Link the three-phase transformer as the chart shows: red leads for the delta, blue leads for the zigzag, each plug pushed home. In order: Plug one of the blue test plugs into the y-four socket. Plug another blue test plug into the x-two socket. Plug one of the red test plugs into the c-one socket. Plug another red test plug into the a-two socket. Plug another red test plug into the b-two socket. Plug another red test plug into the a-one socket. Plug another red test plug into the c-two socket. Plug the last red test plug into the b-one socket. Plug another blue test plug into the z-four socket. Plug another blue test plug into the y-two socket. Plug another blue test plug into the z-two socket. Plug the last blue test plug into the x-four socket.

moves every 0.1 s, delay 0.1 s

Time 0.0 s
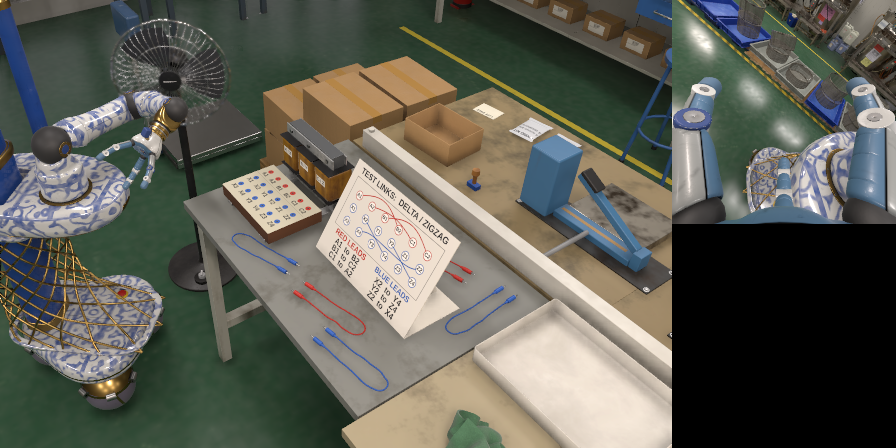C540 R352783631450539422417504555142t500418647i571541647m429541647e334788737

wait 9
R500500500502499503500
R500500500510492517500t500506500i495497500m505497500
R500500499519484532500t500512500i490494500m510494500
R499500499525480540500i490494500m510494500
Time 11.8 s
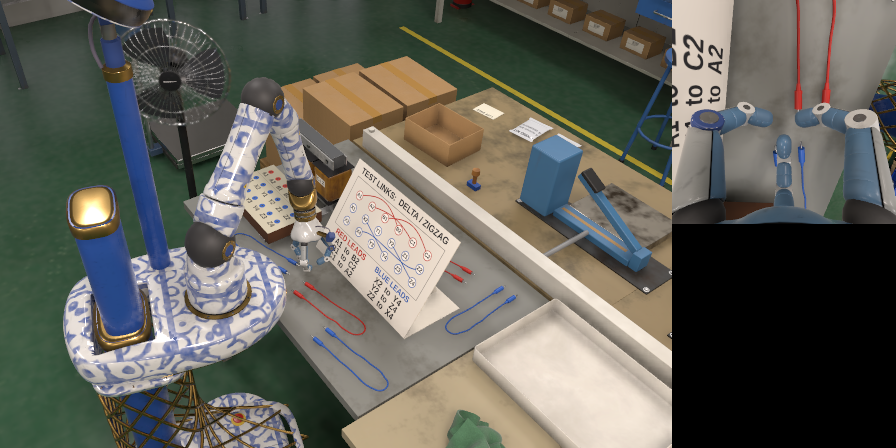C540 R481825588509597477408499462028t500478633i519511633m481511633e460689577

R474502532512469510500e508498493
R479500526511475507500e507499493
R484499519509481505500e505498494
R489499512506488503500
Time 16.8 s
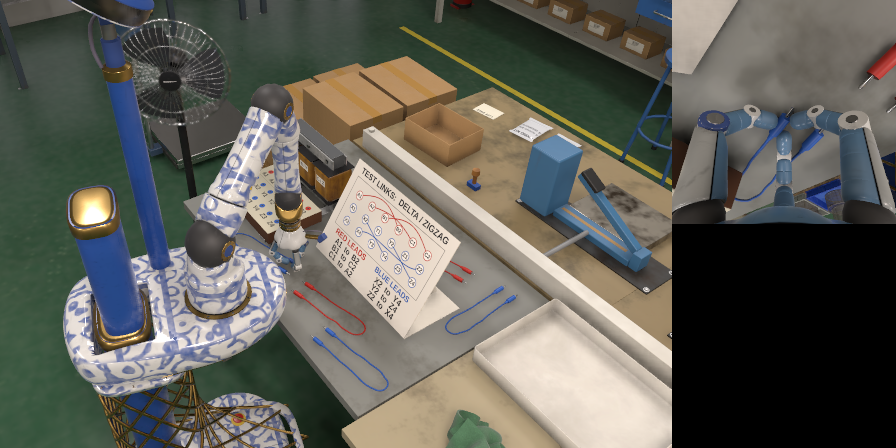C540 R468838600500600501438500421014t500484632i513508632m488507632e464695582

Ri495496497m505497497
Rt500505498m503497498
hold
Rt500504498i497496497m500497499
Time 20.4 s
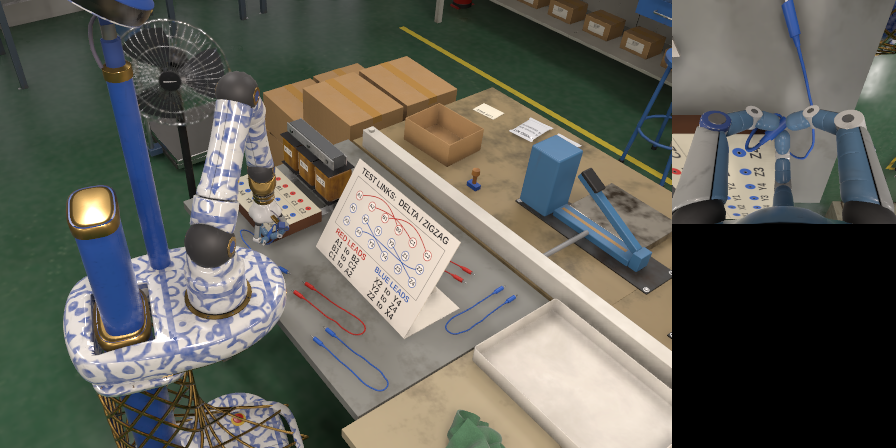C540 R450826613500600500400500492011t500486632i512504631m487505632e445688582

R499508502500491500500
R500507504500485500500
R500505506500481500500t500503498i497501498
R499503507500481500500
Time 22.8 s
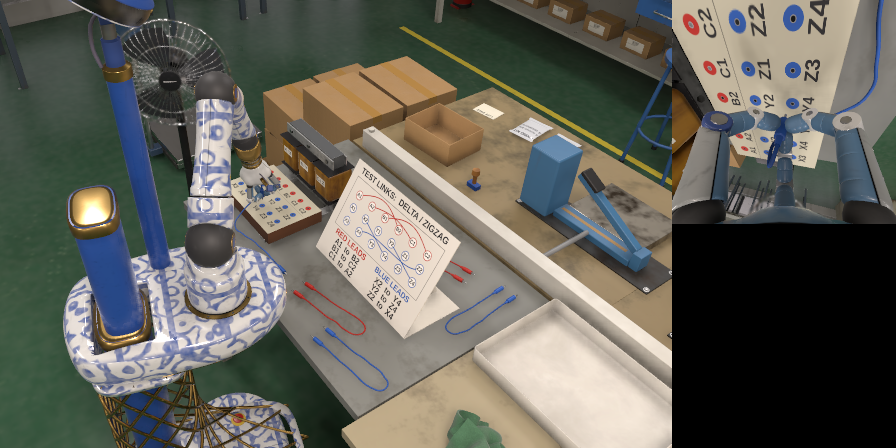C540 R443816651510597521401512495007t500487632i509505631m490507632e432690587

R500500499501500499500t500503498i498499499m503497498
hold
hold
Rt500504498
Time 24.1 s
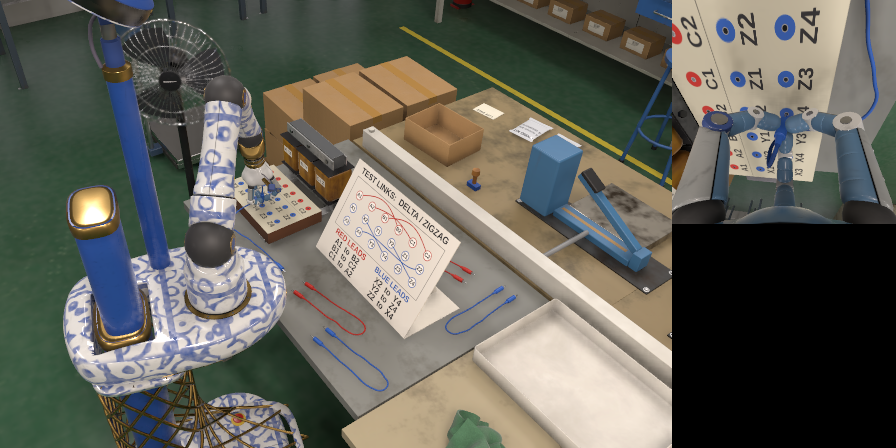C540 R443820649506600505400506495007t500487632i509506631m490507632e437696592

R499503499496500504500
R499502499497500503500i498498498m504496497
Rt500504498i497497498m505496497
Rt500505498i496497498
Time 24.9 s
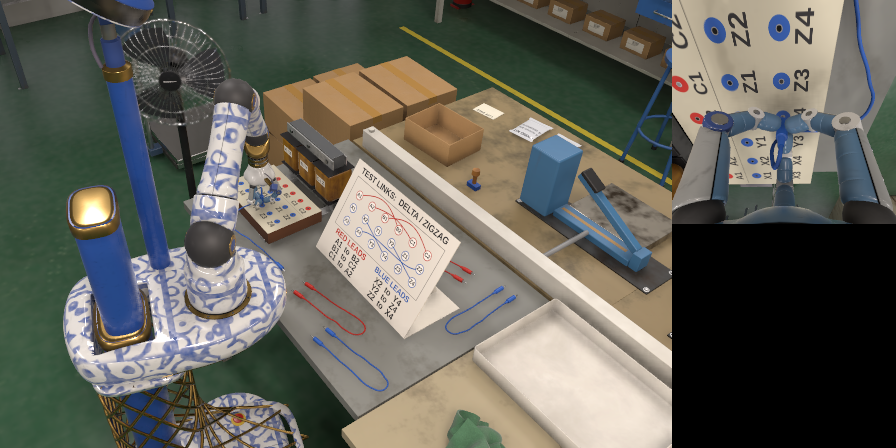C540 R442821649499600500400499494007t500488632i508505631m490507632e442698593

R500504500t500517488i482489482m521487480
R500506500
R500508500m521486480
R500509499i481488482
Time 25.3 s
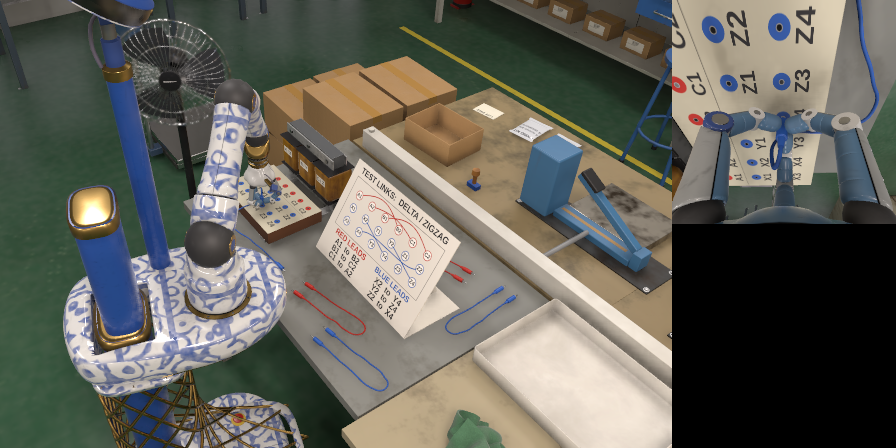C540 R442822649499600500400499494006t500488632i508505631m490507632e442699594

R500510499t500517488
R500512499
R500510500
hold
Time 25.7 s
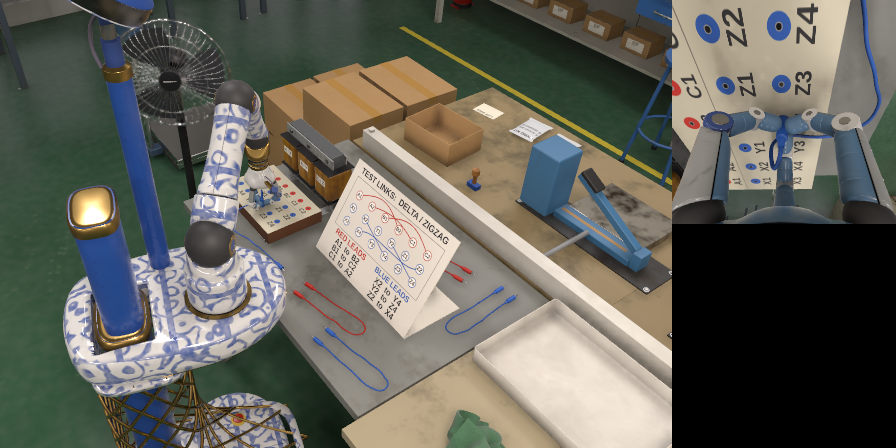C540 R442823649499600500400499494007t500488632i508506630m490507632e442700594

hold
Rt500516488i482488483m521486481
R500507500t500511492i488492489m515490487
R500505500t500499498i500499498m502497496
R500502500t500491501i510505502m492503501
R500497500t500489502i512506503m490504501
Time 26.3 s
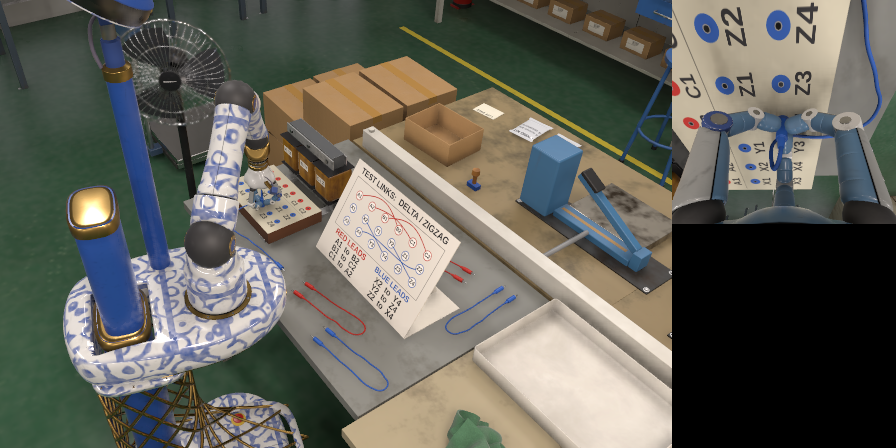C540 R442824649499600500400499494007t500487630i508505629m490507631e442700594

R501490499t500490503i513507504m489505503
R500483499t500496501i506503502m492504502
R500477500i501501500m498501501
R500470500t500501500m501500500
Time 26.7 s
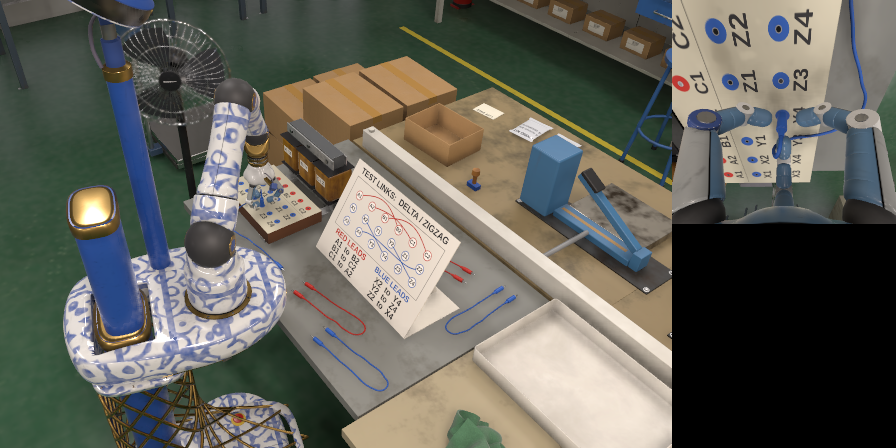C540 R442819649499600500400499494031t500477633i520512633m479512633e442698593

R500466500t500501500m502499500
R500465500
R500469500
R500477500
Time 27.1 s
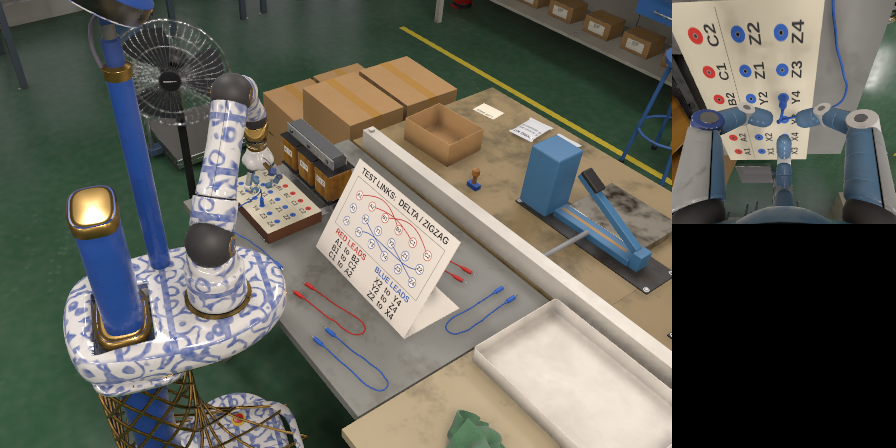C540 R442803649500600500400500494028t500478633i519511632m481511633e441690585

R500486500
R500493500
hold
hold
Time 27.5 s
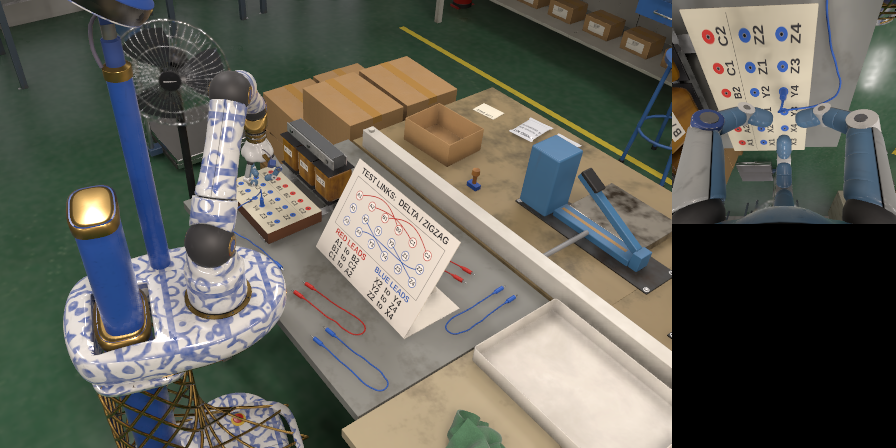C540 R442800649500600500400500494028t500478633i519511632m481511633e441688583

hold
B498501500
B490505500
B480510500
B473514500
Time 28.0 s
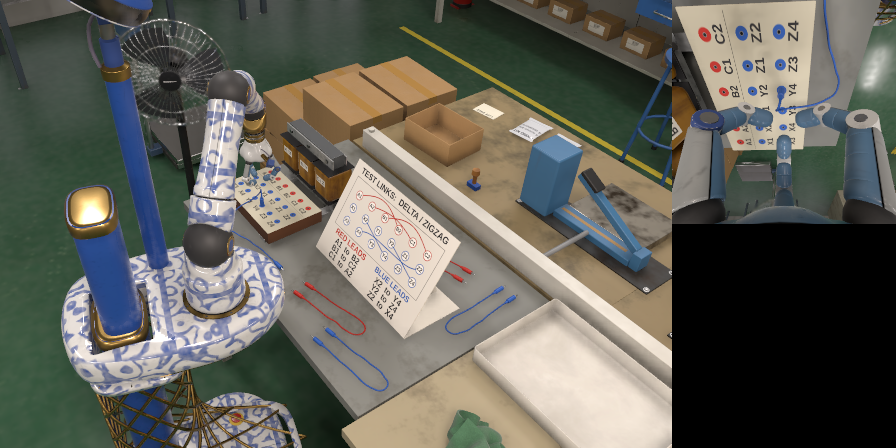C540 R440800649499600500400499494028t500478633i519511632m481511633e440688584

B471515500
B472514500
B478511500
B488506500
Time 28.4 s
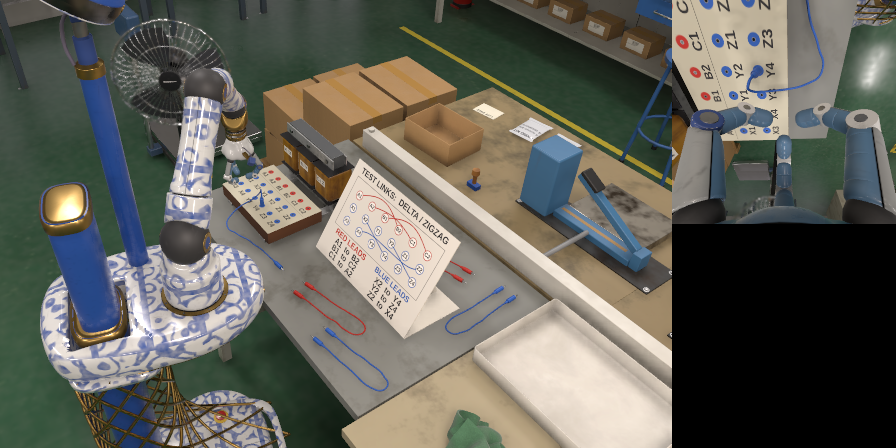C540 R426800652500600500400500494028t500478633i519511632m481511633e427688586

hold
hold
hold
hold
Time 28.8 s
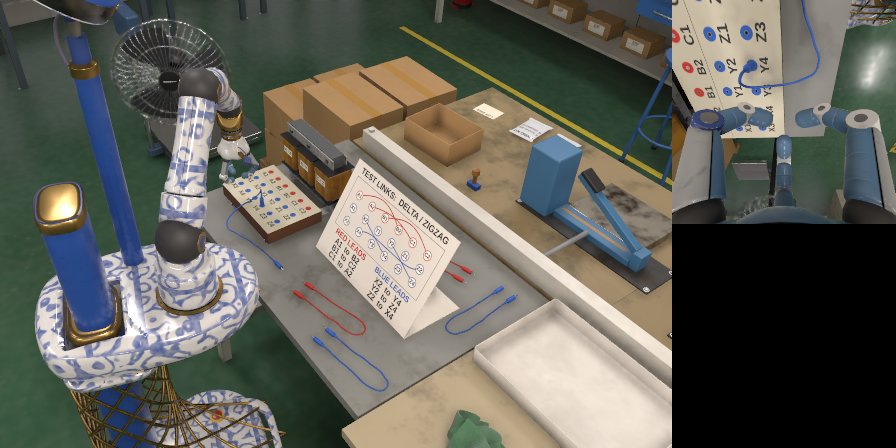C540 R425800652499600500400499494028t500478633i519511632m481511633e424688586

hold
R502500493501499500500
R504500484503498500500
R507500471506498499500
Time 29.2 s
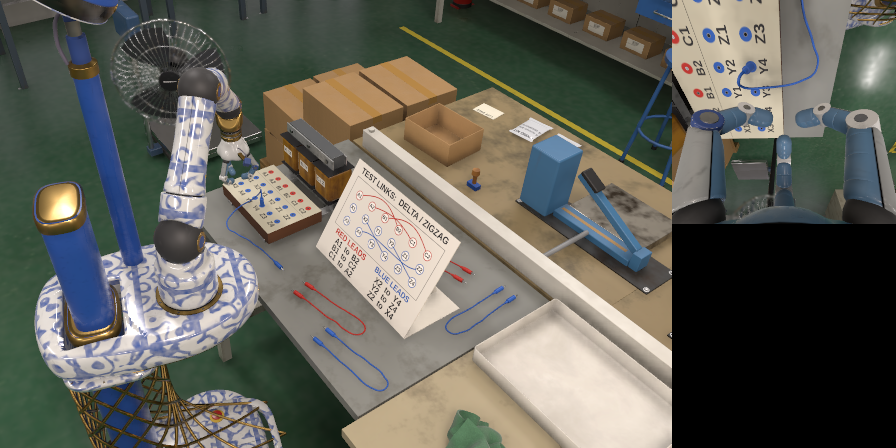C540 R425800650500600501400500493028t500478633i519511632m481511633e424688586

R511502459508498498500
R516506448508501498500
R521511443507504499500
R526516443504506499500
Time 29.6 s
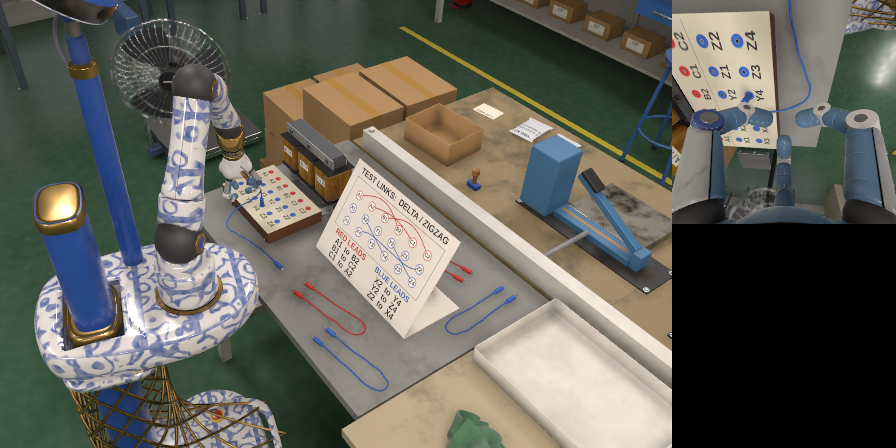C540 R430802633502599512400503493028t500478633i519511632m481511633e424679573

R529519446501505499500
R533523452497498498500
R537526455494489498500
R537527462491478498500
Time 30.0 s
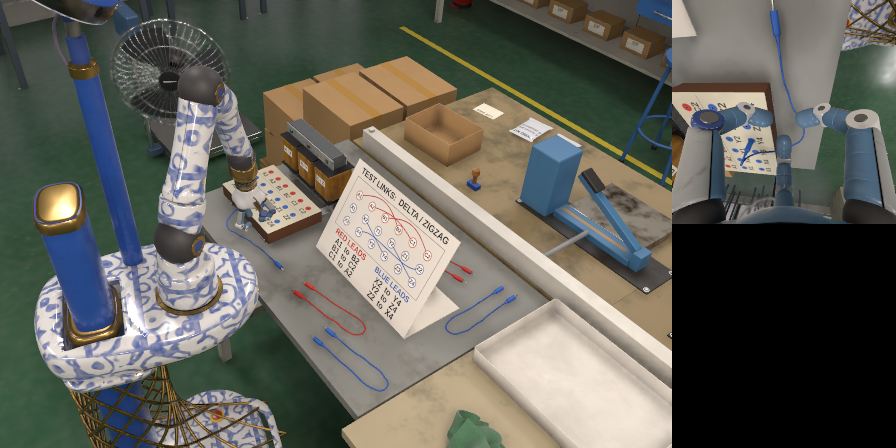C540 R443810611504599513400505494028t500478633i519511632m481511633e429676565

R534527468491469499500
R528526475492466499500
R522526481494468500500e528518511
R514525488495476500500
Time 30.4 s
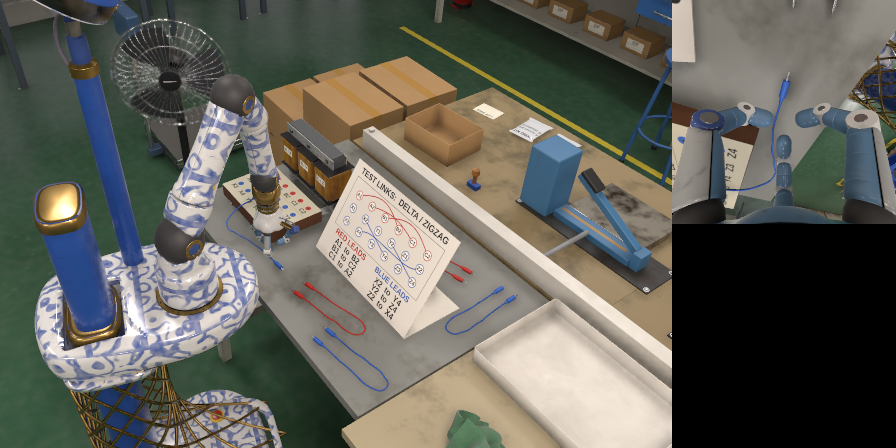C540 R457823598500600502415502447028t500478633i519511632m481511633e448684569

R509522494497485500500
R504516497
R502510499
R500505500500500499500
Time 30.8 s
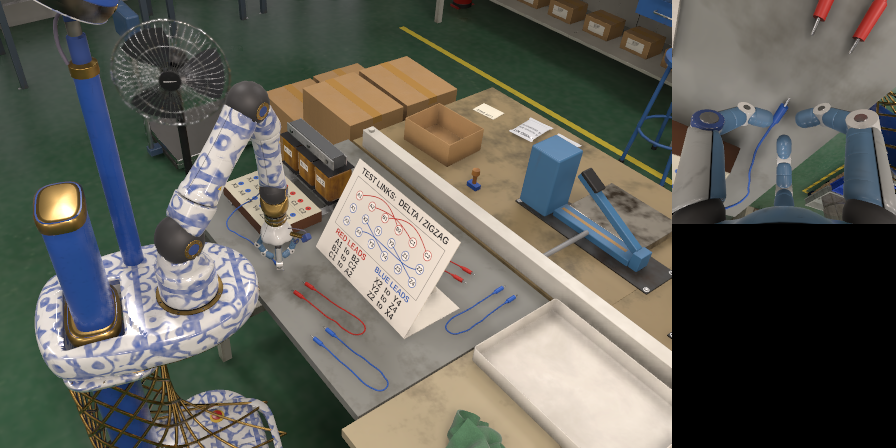C540 R459830596500600500423500437028t500478633i519511632m481511633e452689573

hold
hold
hold
hold
R499503501
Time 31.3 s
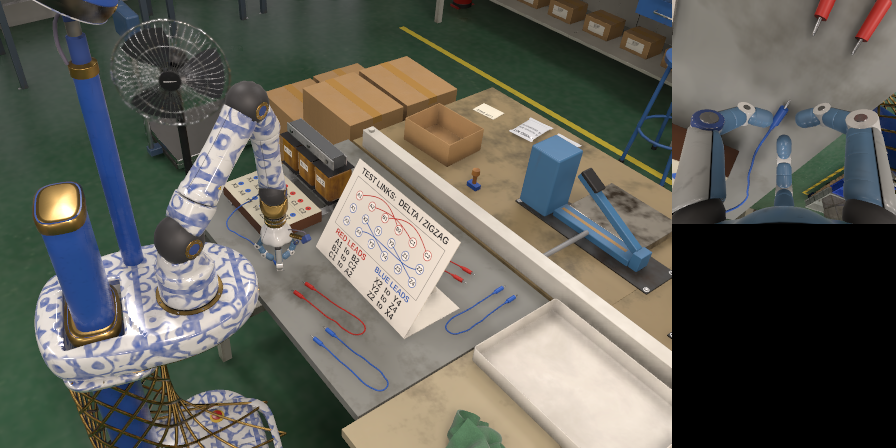C540 R459831596500600500423500436028t500478633i519511632m481511633e451690575

R498506502
R497511503501499501500
R498513502
R499512500
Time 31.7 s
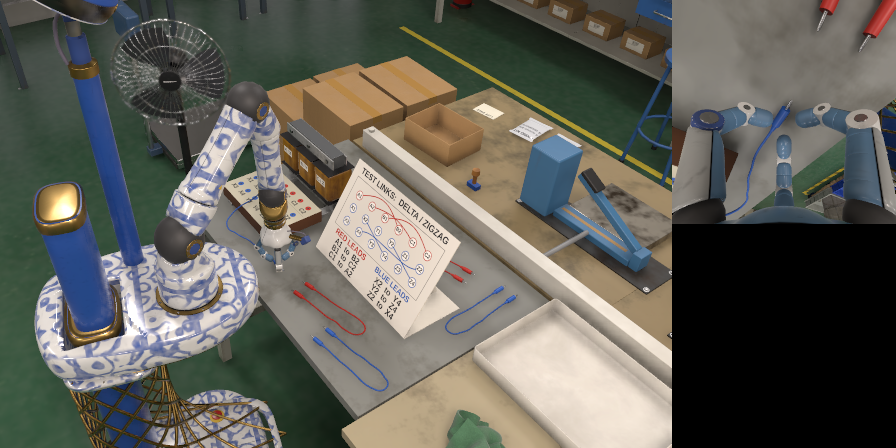C540 R458833597500600500423500436028t500478633i519511632m481511633e452692577

R500508500
R500504500
hold
R500500500
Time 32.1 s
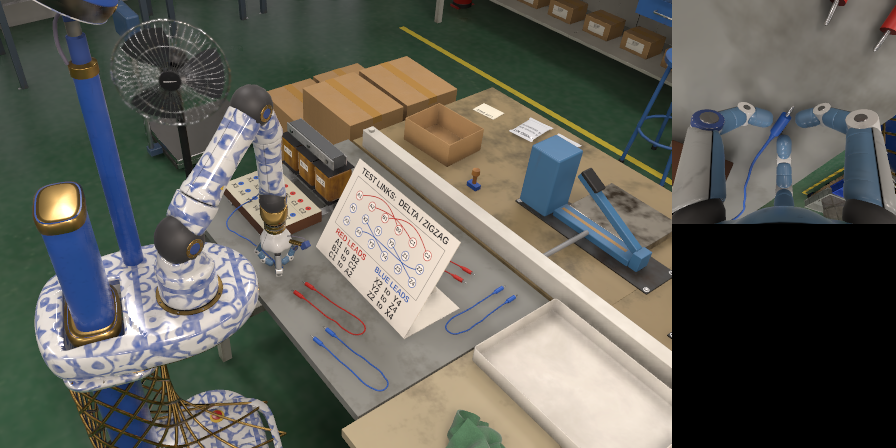C540 R458837597499600501423500436028t500478633i519511632m481511633e453695580

Rt500502500i498498500m503498500
Rt500508500i493496500m505497500
Rt500510500i492495500
Rt500504500i496498500m505497500
Rt500501500i496498500m505497500
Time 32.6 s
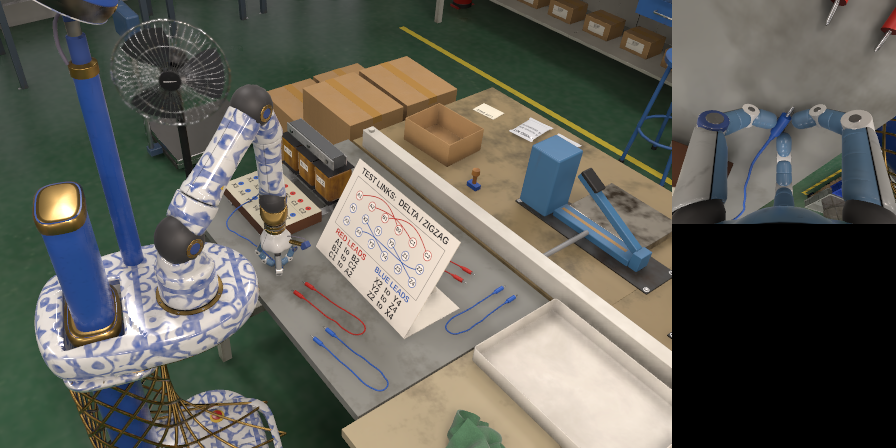C540 R458837597499600501423500436017t500484633i514508633m484509633e453695580

Rt500500499i498498499m502499499
Rt500503497i496497497m503498497
Rt500506496i494496495m504497496
Rt500505497
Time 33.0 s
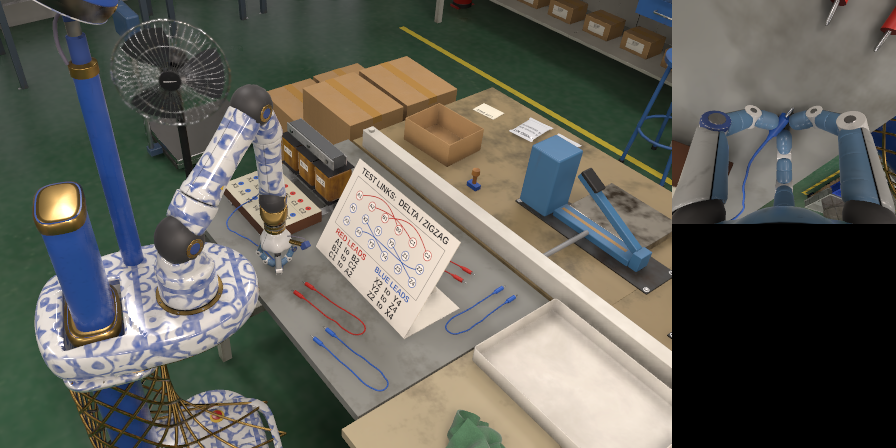C540 R458837597499600501423500436014t500485633i513508633m488508633e453695580

Rt500505497i494495495
Ri495494496
Rm502497498
Rt500505498
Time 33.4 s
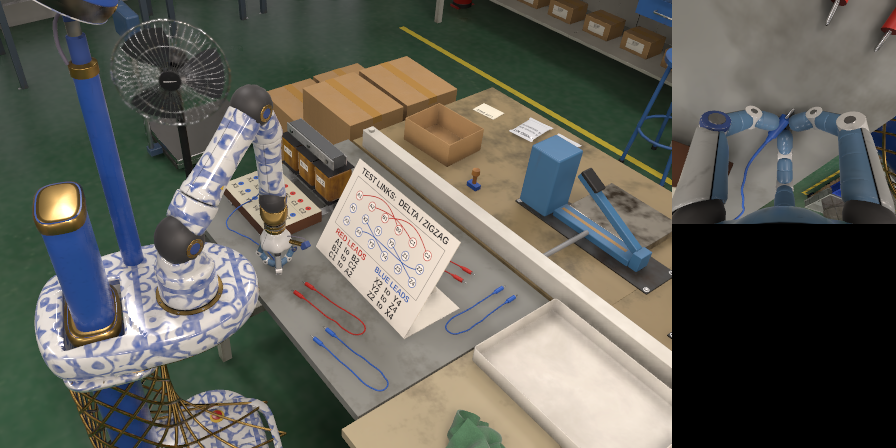C540 R458837597499600501423500436012t500485632i512508632m489508632e453695580

hold
R500499500
R500497500m501496498
R500491500
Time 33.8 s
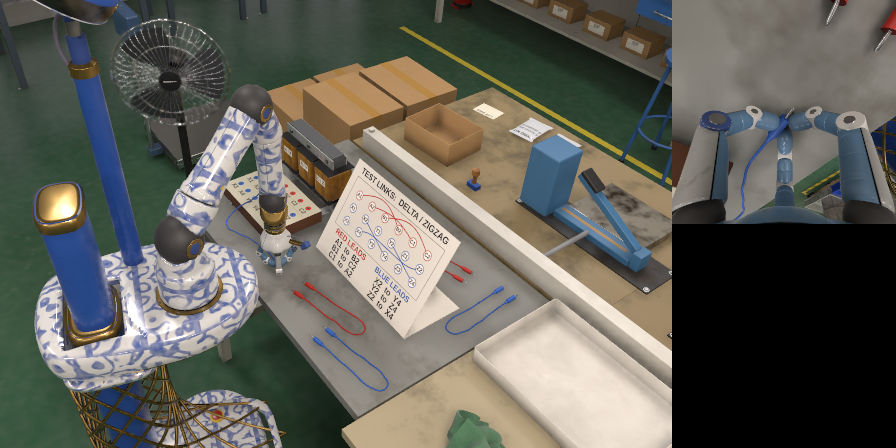C540 R458837597499600501423500436012t500485632i512508633m489508631e453695580

R500485500
R498476501500502500500
R497469505500506500500
R494466513499514500500t500505497i496493496m501496499
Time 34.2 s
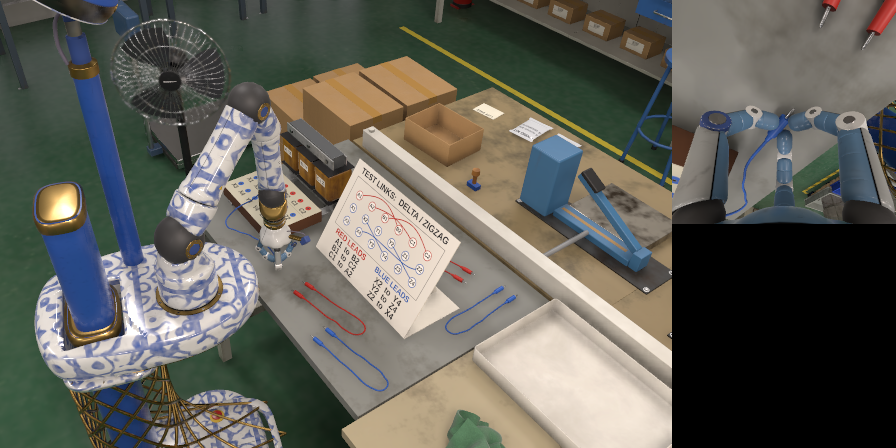C540 R458831597500600501423500436012t500485633i512508632m489507631e451690575

R490468522499523500500
R486477528500529501500
R484487531500532501500
R487499526500527500500
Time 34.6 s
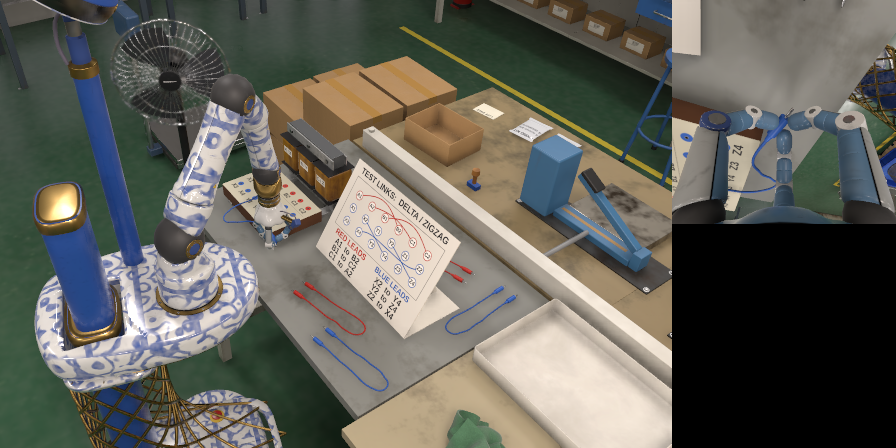C540 R454818605500600500408500462012t500485633i512506632m489507632e444683570

R490507519500519500500
R495510510500510500500e494508515
R499509503500504500500e498506510
R500506500e500504505
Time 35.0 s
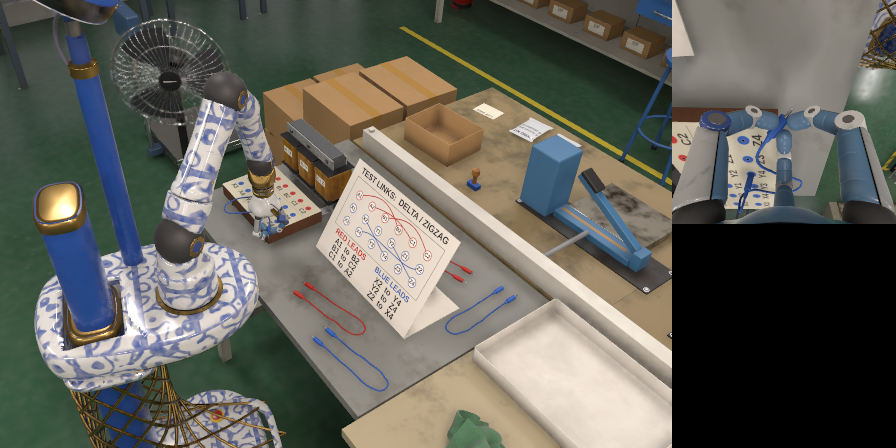C540 R450820613500600499400500490012t500485633i512506632m488507632e439685577

Ri496496496m500496498e501501502
hold
hold
hold
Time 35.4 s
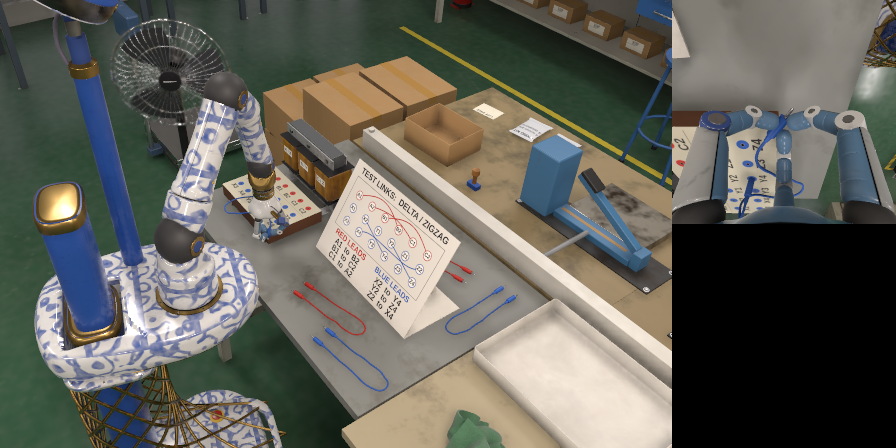C540 R450822613500600499400500491012t500485633i512506632m488507632e439686578

R500503501
R500507501501500500500
R500510501
R500511500
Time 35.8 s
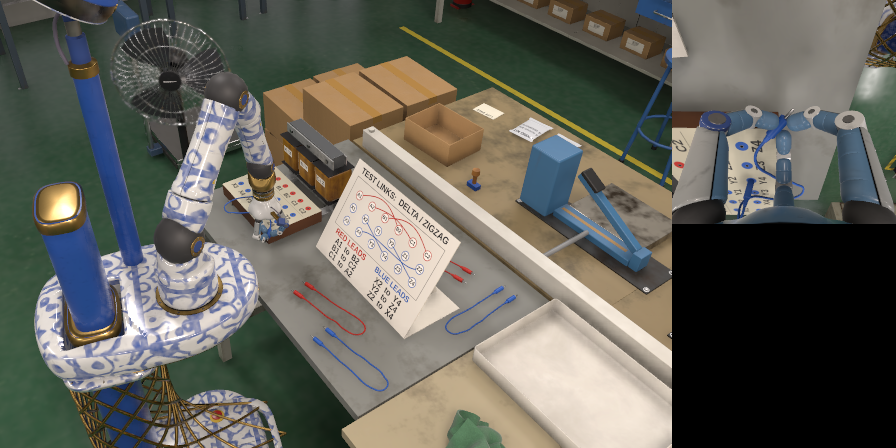C540 R450823614500600500400500491012t500485633i511506632m488507632e440687579

R499510501
R499509502500499500500t500507495i497496498m501497499
R499508503500493500500
R500507504500486500500t500504497
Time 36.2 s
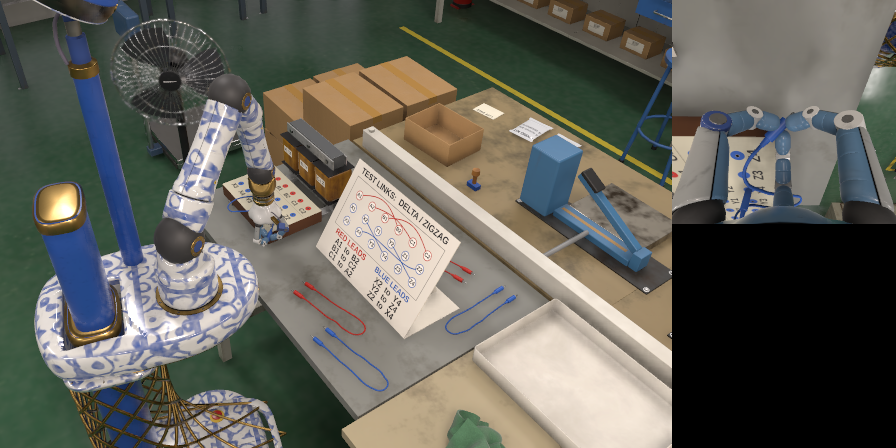C540 R450827614500600500400500491010t500486632i511504631m488506631e441690582

R500505506500481500500
R500503507500480500500t500504498i497501499m503496499
R499501507500485500500
R498500505500491500500
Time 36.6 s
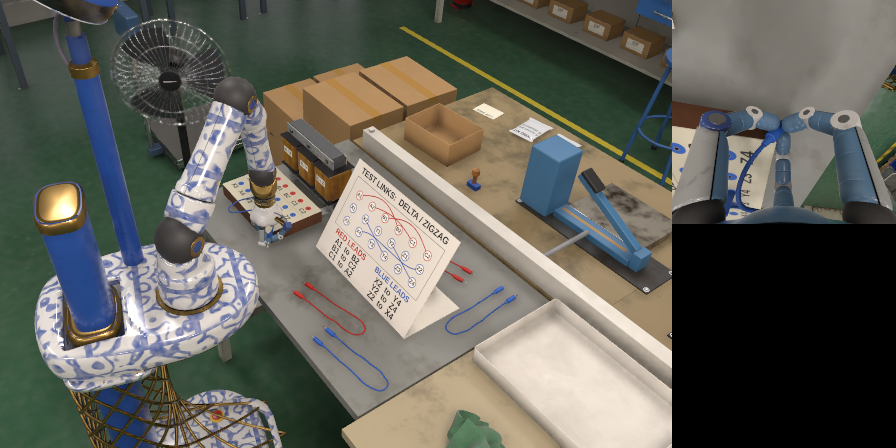C540 R450829615500600500405500468009t500486632i508502629m487506632e444692583

R499498502t500506496i498500499
R498496501
R498488499
R498479498
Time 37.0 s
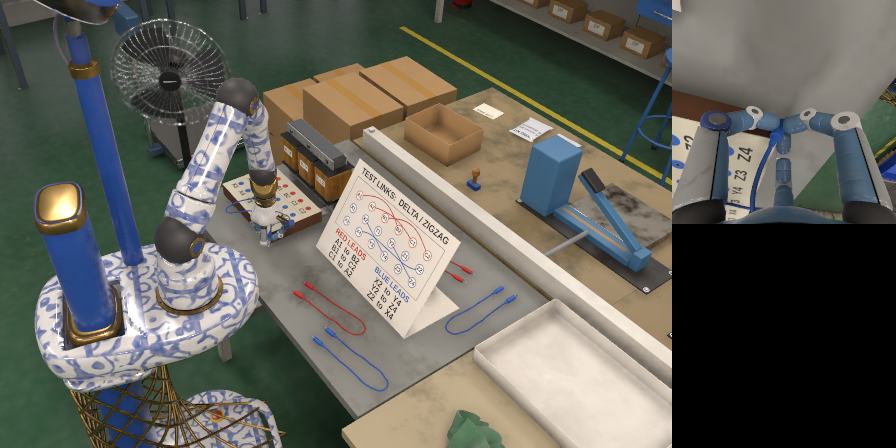C540 R450829615499600500408500461008t500486632i507504630m488506632e445692582

R499468498t500506497i498498498
R500460498e488476472
R499457502500500500500m504496497
R498457508501501500500
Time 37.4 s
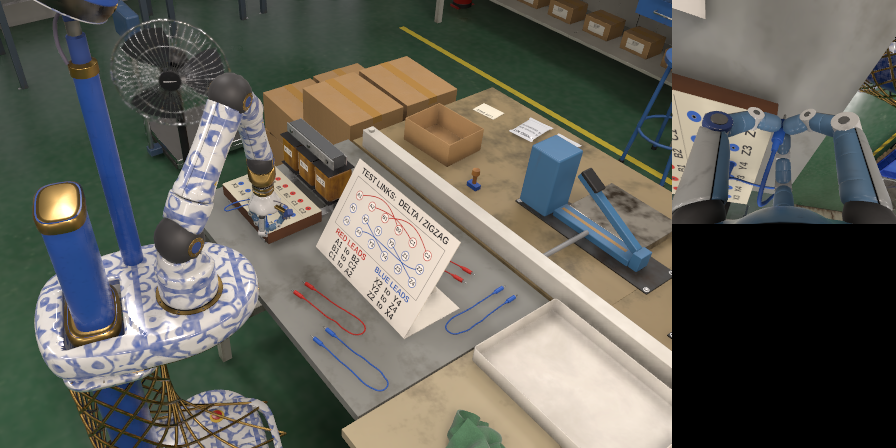C540 R450817615500600501408500461007t500488631i507504629m486506633e441684574

R497461520502503499500
R496468532503505499500
R493477546504507499500i498497498m505497496
R492484556505508498500
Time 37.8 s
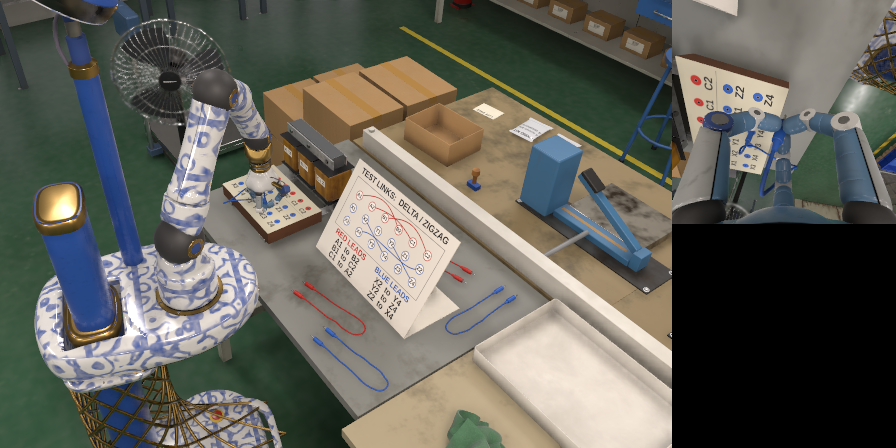C540 R448800625502600504406503466007t500488632i507503629m486507633e435678568

R491491561506509498500t500502499i500498500m503498498
R490496563508509498500t500503499i499498499m504497497
R490502564508509498500i498498499
R491507562508509498500i497498498m505496496e489525535
